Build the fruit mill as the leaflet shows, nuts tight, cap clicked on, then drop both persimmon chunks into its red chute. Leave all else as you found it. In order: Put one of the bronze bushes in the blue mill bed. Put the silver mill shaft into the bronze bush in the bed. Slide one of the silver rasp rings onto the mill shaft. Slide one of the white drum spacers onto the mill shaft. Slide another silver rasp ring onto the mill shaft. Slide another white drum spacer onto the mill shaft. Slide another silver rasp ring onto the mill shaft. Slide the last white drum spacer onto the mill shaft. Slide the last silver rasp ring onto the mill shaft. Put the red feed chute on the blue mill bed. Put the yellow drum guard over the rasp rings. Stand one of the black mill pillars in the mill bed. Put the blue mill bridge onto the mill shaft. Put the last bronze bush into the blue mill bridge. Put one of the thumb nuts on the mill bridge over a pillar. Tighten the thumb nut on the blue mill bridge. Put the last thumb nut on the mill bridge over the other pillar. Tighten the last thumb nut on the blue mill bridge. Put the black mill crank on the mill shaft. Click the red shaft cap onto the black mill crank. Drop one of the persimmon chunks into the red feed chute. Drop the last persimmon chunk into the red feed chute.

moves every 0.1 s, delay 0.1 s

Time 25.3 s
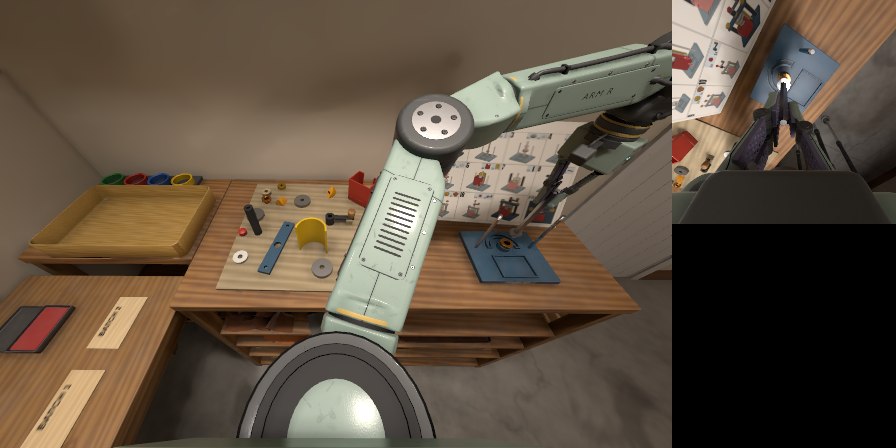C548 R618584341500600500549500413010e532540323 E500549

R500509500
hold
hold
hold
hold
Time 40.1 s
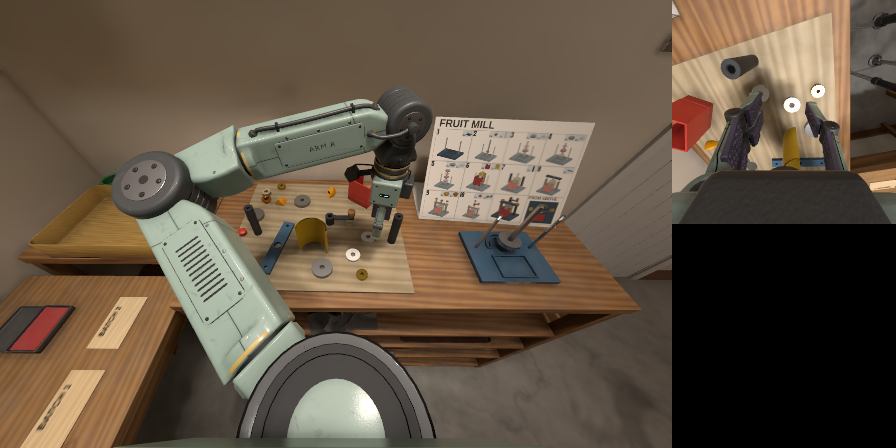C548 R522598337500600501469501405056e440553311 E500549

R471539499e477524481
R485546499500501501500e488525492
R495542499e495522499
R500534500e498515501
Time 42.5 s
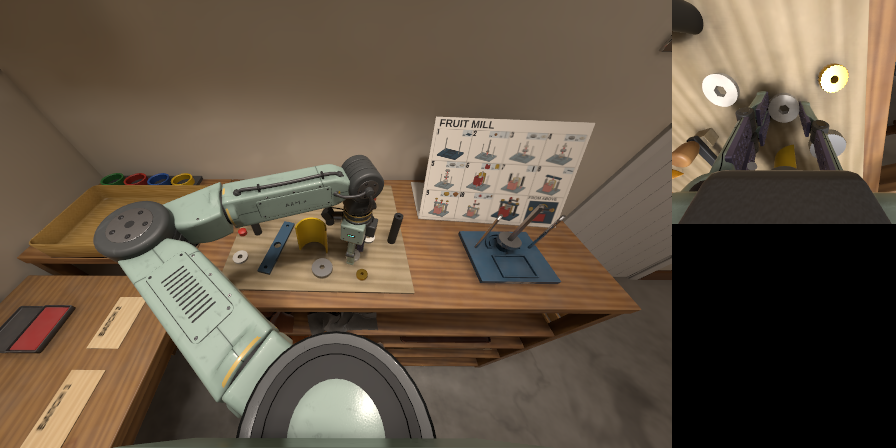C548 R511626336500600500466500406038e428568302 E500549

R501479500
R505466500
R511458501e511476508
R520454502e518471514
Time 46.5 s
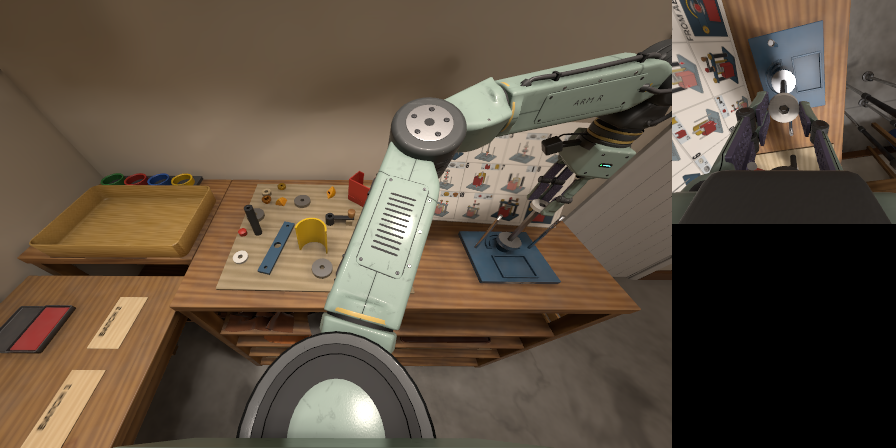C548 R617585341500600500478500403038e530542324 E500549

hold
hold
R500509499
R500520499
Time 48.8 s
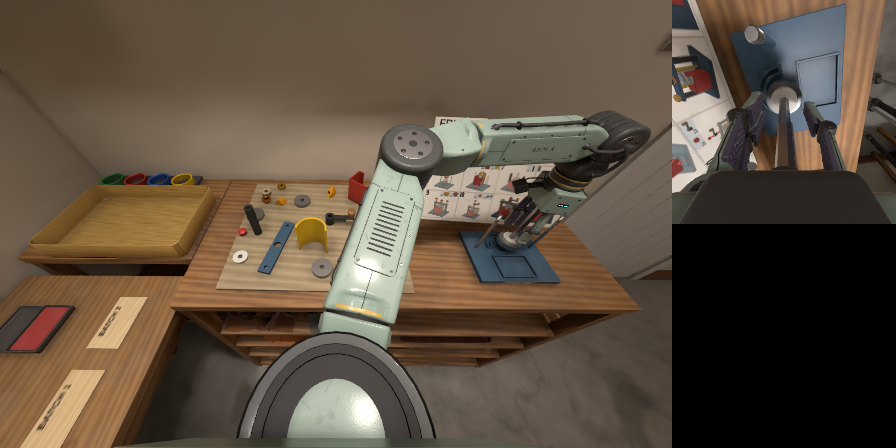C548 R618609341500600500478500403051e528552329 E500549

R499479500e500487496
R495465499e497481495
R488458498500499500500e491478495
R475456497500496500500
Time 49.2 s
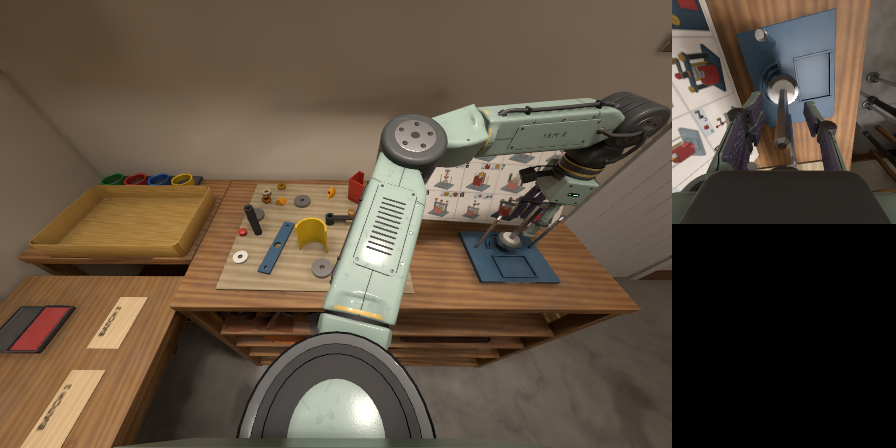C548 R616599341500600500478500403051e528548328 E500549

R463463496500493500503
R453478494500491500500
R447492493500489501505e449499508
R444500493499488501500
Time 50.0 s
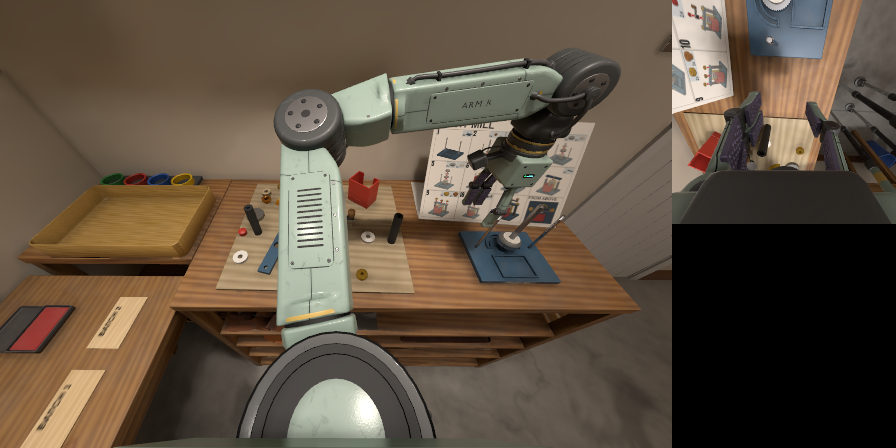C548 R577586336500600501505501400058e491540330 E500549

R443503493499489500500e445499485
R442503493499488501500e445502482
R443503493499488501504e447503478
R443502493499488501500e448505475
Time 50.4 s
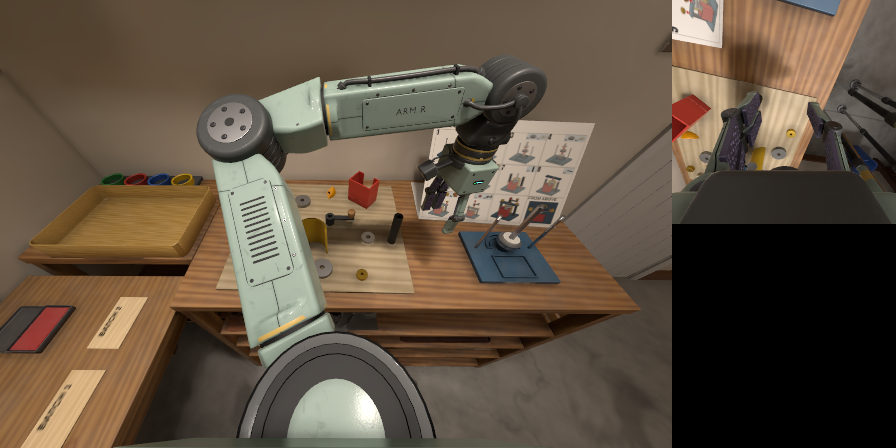C548 R554587333500600501522501402062e468540323 E500549

R444502493499488501500e450506472
R444503493499488501500e451508469
R444503493499489500504e453510465
R445502493499489500500e456510462
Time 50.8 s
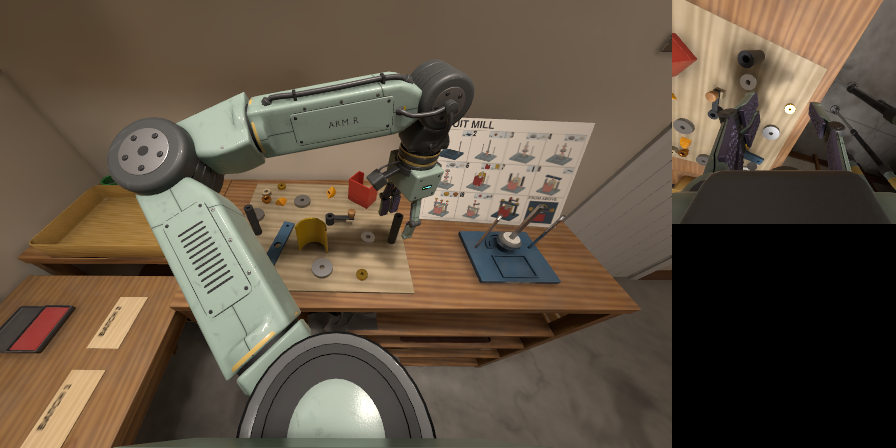C548 R530588331500600501538500407066e446542312 E500549

R445503493499488501500e459512460
R444504493499488501500e461514457
R444507493499489501503e464517456
R450515493500490500500e470510452
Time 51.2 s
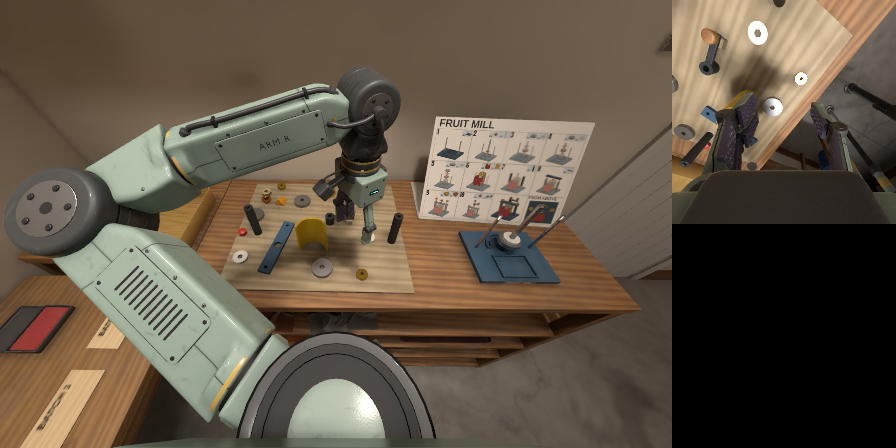C548 R507589328500600500553500415070e428548294 E500549

R455527494500492501500e475505451
R469540496500495501500e483512467
R484549498e489522486
R494551500e493524497
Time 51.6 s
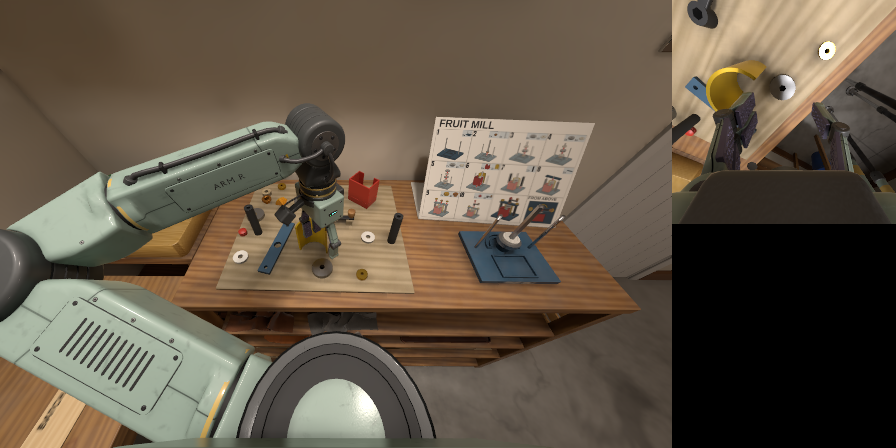C548 R491602326500600500561500421072e417552277 E500549

R499546500e496520501
R500533500
R500522500
R500510500
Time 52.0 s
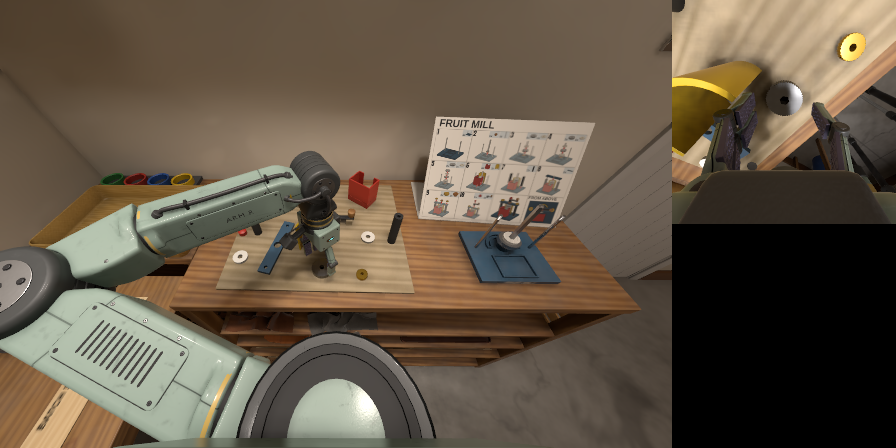C548 R490619326500600500561500421072e415561276 E500549

hold
R500500500
R500500500
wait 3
R500506500
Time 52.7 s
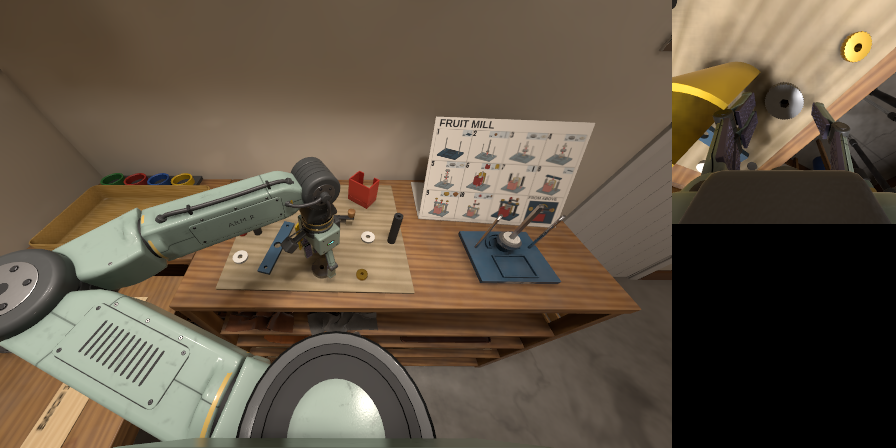C548 R490621326500600500561500421072e415563276 E500549

R500512500
R501514500
R501511500500500500474
R500506500
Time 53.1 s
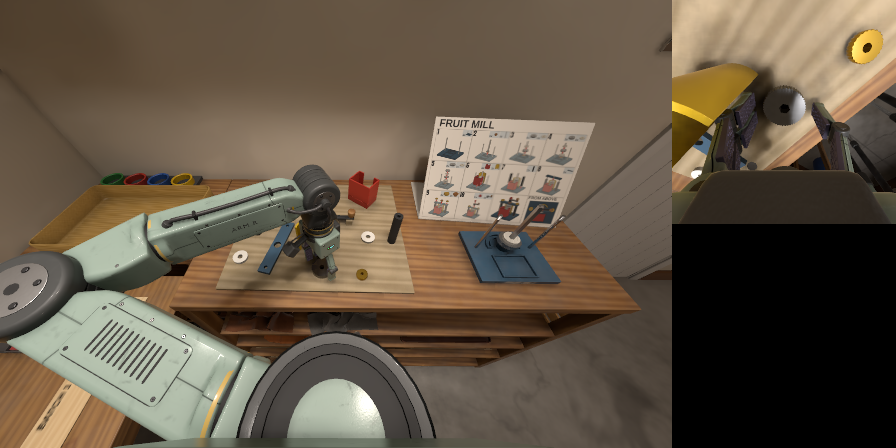C548 R490625326500600500561500421072e415565277 E500549

hold
R500501500
hold
hold
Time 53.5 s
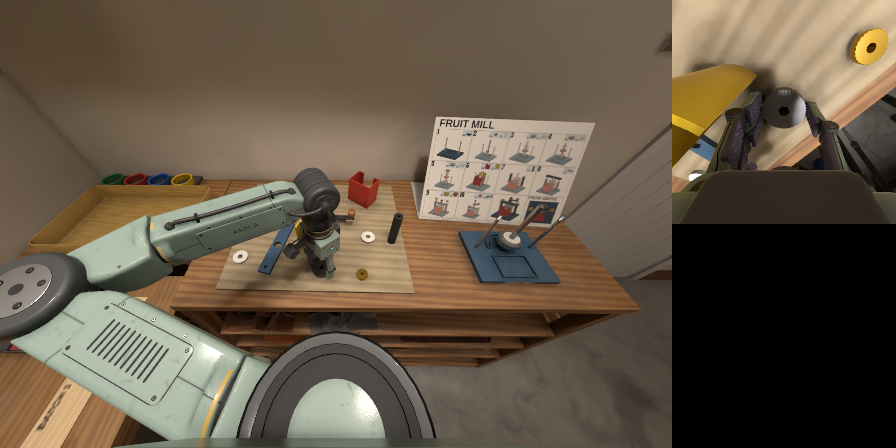C548 R490626326500600500561500421055e415566277 E500549

R500490500
R500477500
R501462500e502480498
R502453500e504475499
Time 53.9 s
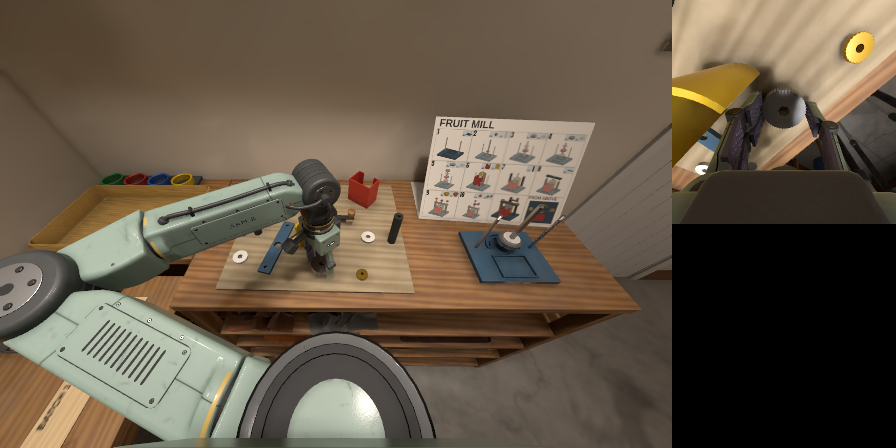C548 R490620326500600500561500421054e415564277 E500549

R504446501e507472502
R508444501499501500500e509472506
R519450502499503500500e514472516
R530458504499505500500e519472525
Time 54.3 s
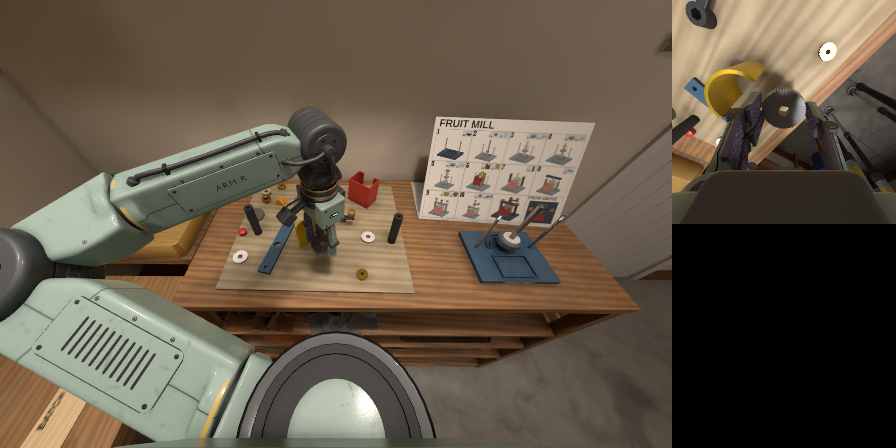C548 R493598326500600500560500420054e417553277 E500549

R544472506500506500500e527474536
R553487507500506500500e532479542
R558494508500506499500e537481544
R557494508500505499500e539492547
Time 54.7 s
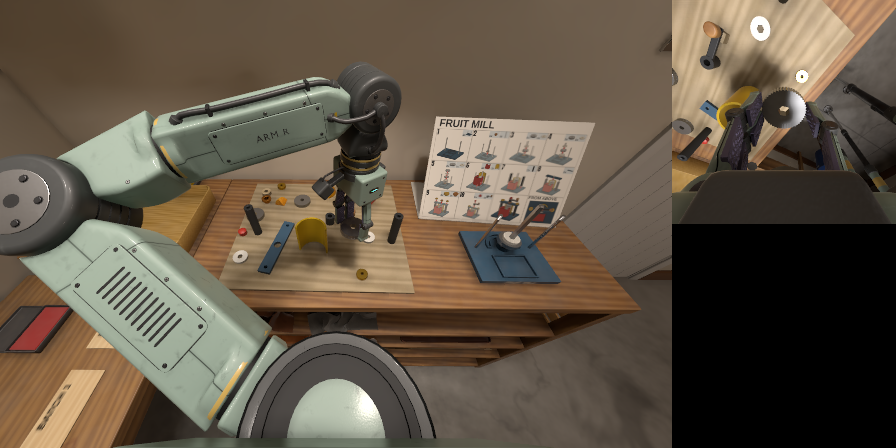C548 R512588328499600500553500415054e428542291 E500549

R556494507500505499500e542502549
R557494507500505499500e546499543
R558494507500506499500e549494537
R558494507501506499500e552504538
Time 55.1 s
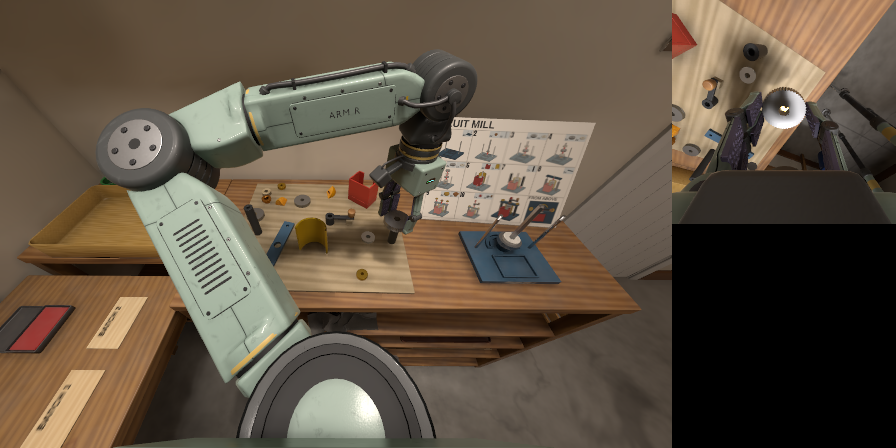C548 R536585331499600499547499412054e446539310 E500549

R558494507501506499500
R558495508501505500500
R558494508501505500500
R559494508501506499500e556495514
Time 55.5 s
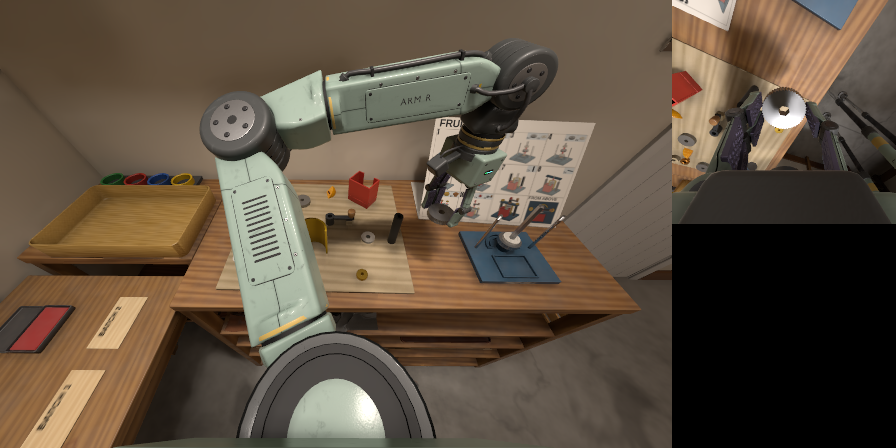C548 R560583334499600499539500408054e469539324 E500549

R557494508500506499500e555496510
R558493508500505499500e557497507
R558494508501505499500e557499503
R557494508501506499500e557501499
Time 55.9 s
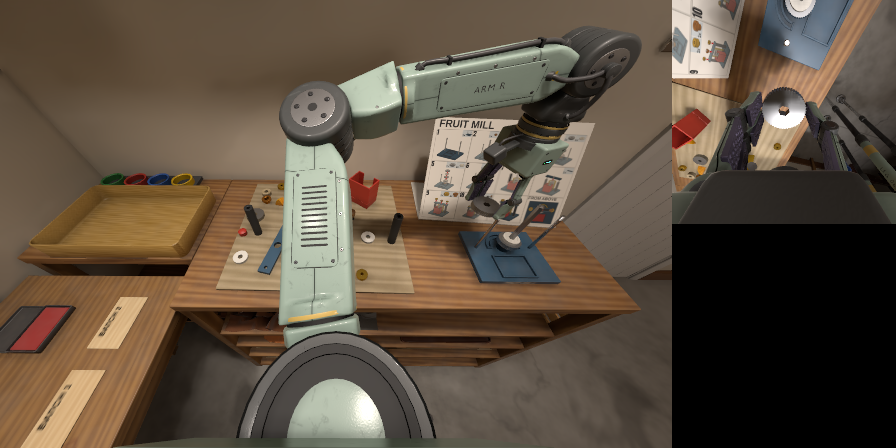C548 R584580337499600498532499405054e494538329 E500549

R557494508501506499500e558502495
R556494508501505499500e558503492
R553498507501505499500e556505489
R545502507502504499500e548506488
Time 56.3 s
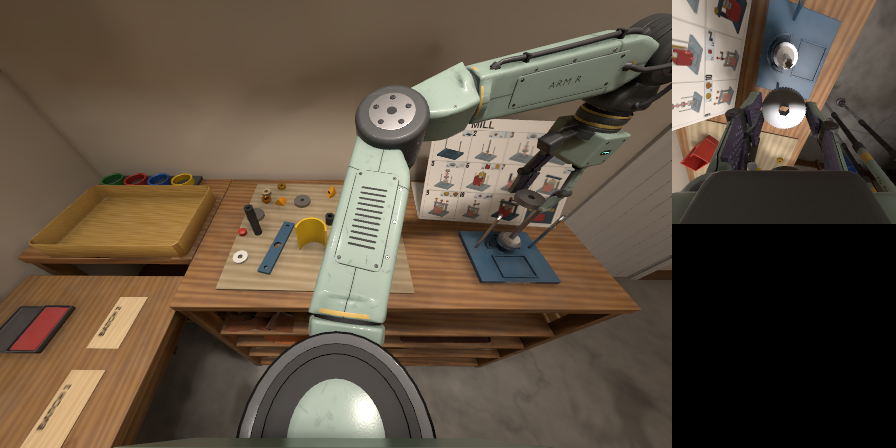C548 R608578340499600498524499403054e519539327 E500549

R529509505e529507493
R510513503
R500511502
hold
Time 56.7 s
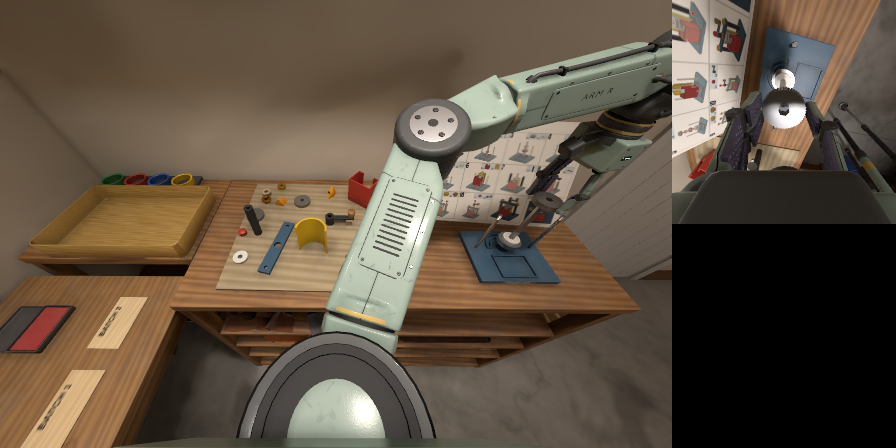C548 R618582341500600500521500402054e532541324 E500549

hold
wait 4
R500501500
R500503501
R500505501
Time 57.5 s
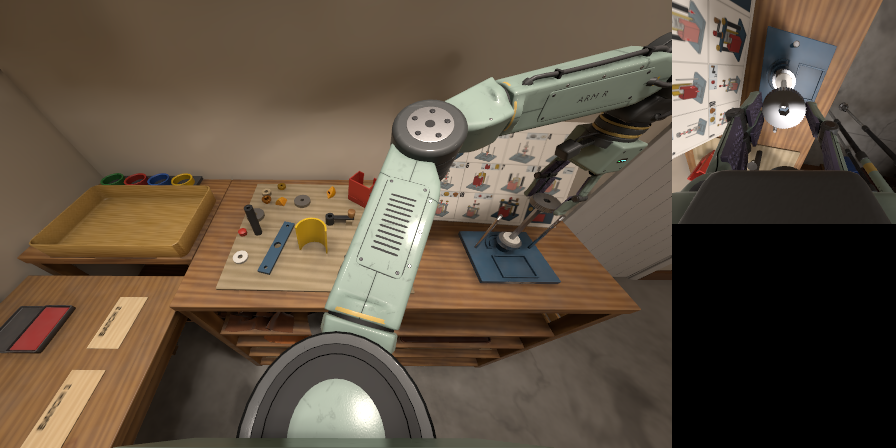C548 R618582341500600500521500402054e531542324 E500549

R500505500
R500505500
R500505500
R500504500
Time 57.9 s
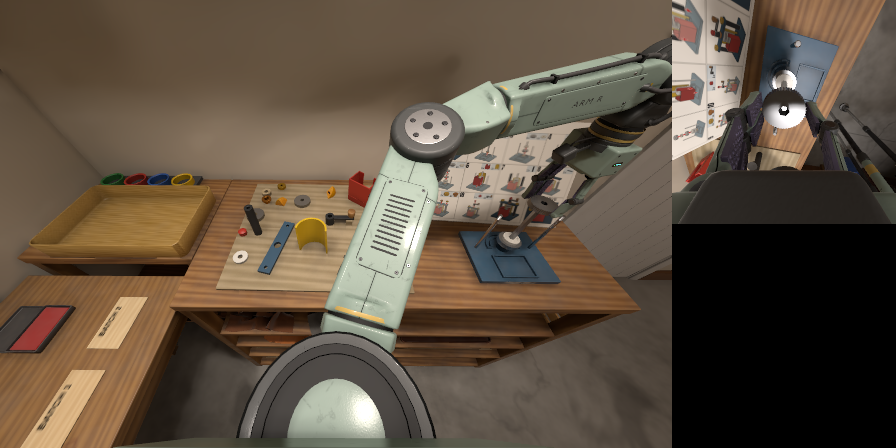C548 R618584342500600500521500402054e531543325 E500549

hold
hold
hold
R500509500
R500519500
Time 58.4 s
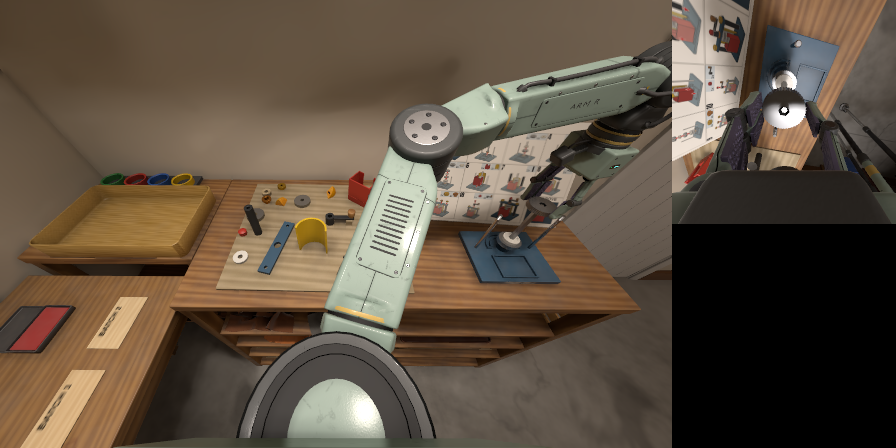C548 R618585342500600500521500402054e531544325 E500549

R500529500e496511506
R500533500e496512506
R499535500e496514507
R499534500499499500500e496514506
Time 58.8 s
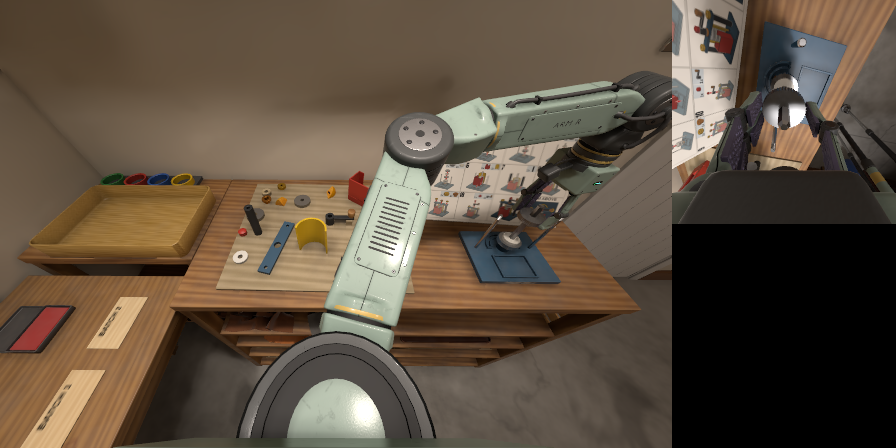C548 R618596341500600500521500402054e529548327 E500549

R500528500e498513505
R500520500500500500500
R500510500
hold
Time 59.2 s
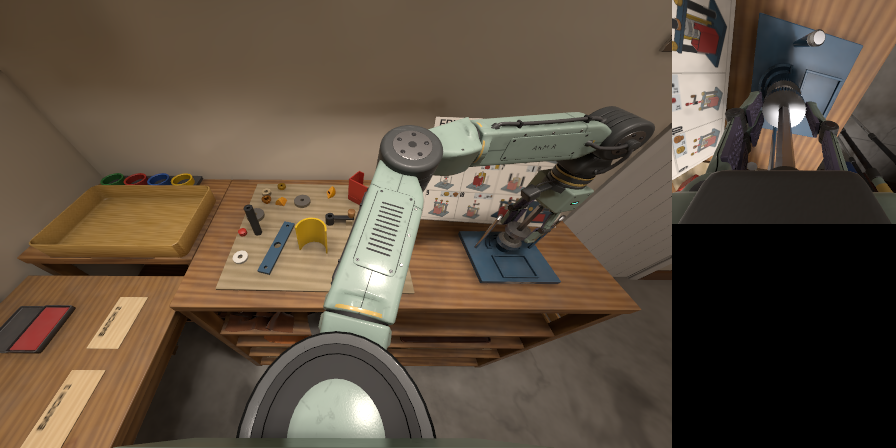C548 R618608341500600499522499402054e528553329 E500549

hold
R500500500500500500513
hold
hold
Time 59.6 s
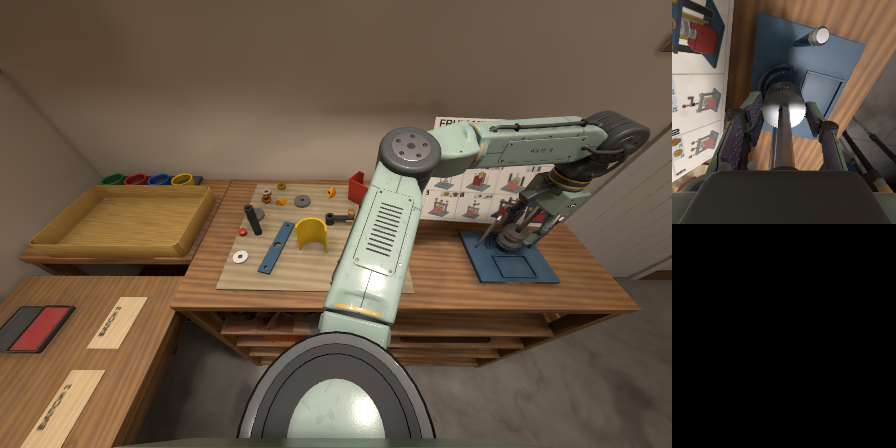C548 R618609341500600500522500402056e528554330 E500549

hold
hold
hold
R499490500
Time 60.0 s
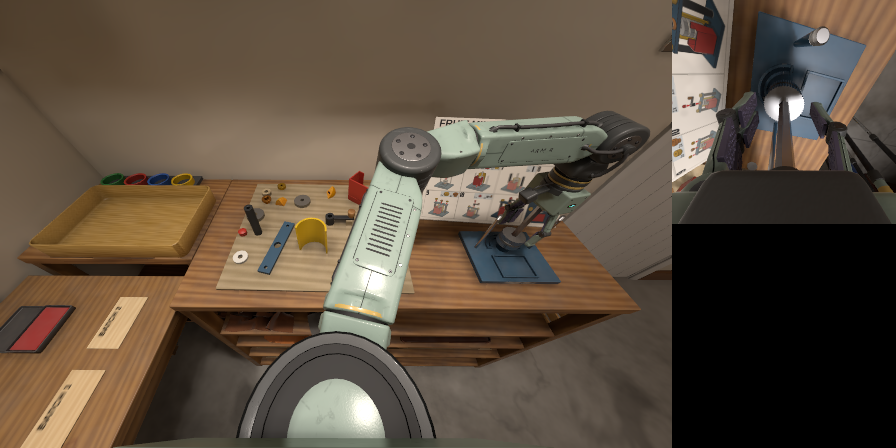C548 R618609342500600500522500402068e528554330 E500549

R497479500
R490467500
R481461499e484478498
R468464499e469476500
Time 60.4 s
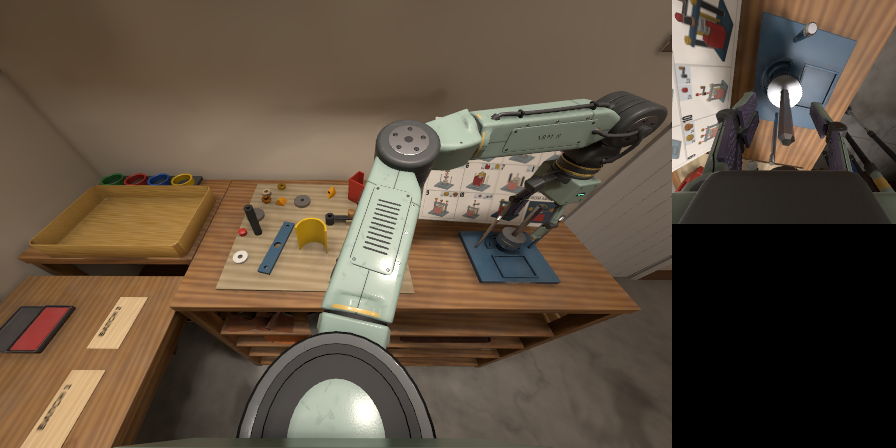C548 R615599341500600500522500402068e527551329 E500549

R457471498
R450481498
R446488498500500501497e447492503
R445496498e446495501
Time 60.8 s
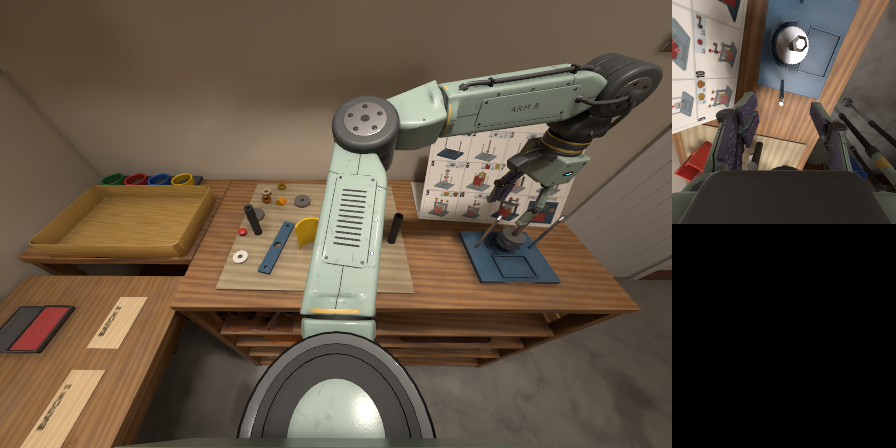C548 R597588341500600500522500402067e511543330 E500549

R444500498e446498498
R443503498e444502496
R443504498e445503493
R444504498e447505490
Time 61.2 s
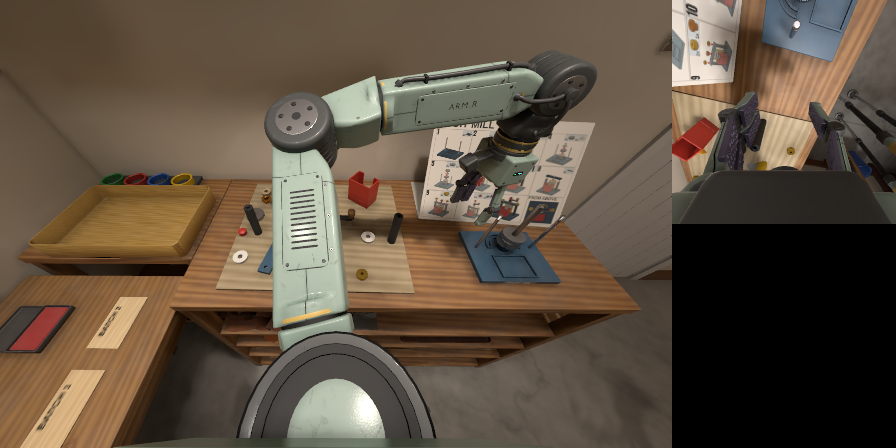C548 R573588340500600501522501402065e488541329 E500549

R445504498e448507487
R445504498e449508484
R444504498499500500497e448509480
R444504498e451511478
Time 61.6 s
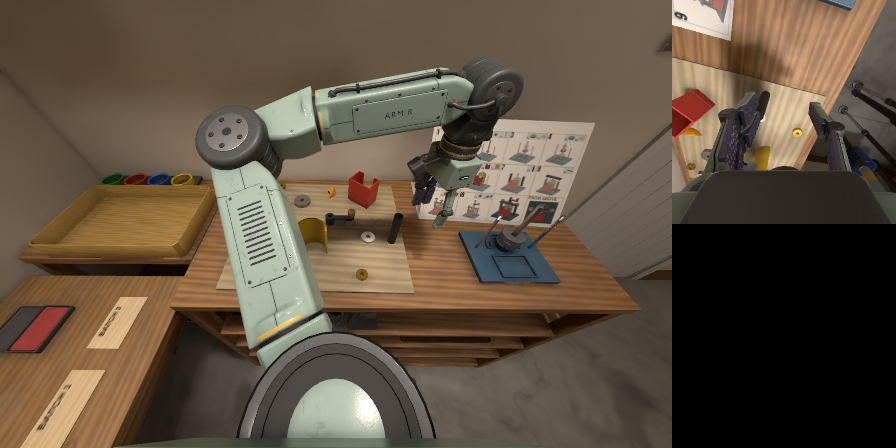C548 R550589339500600501522501402064e465544324 E500549

R443504498e453513475
R445504498499500501500e456513473
R444504498e457515470
R444504498e459504462
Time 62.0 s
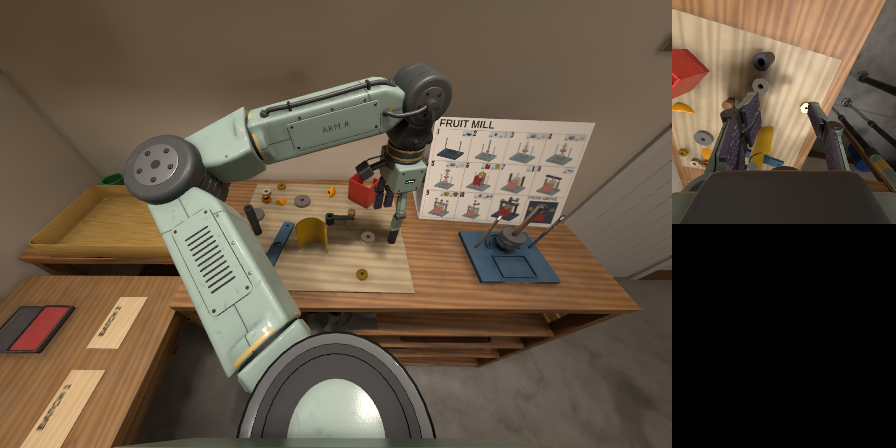C548 R527591338500600500522500402061e445549314 E500549

R445504498e462497456
R445504498e466501457
R443504498499500501497e468505456
R443504498e472505456
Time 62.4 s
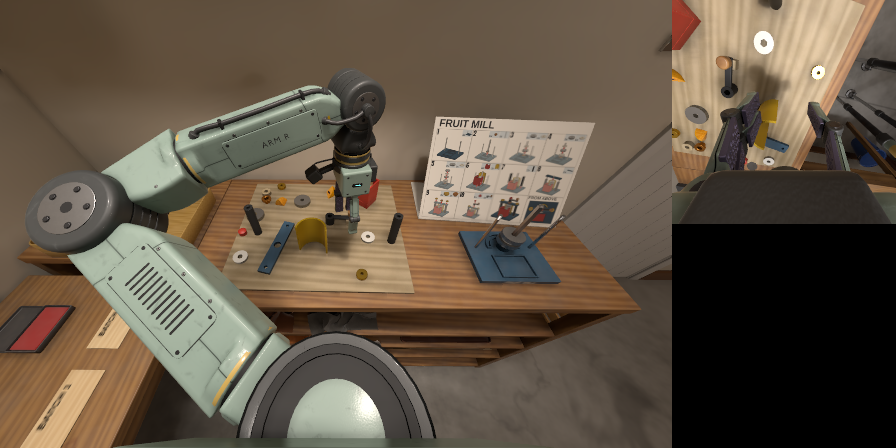C548 R504592337500600500522500402062e428551297 E500549

R444504498500500500500e477496451
R444503498e480498452
R445503497e484504458
R445504498e488499458
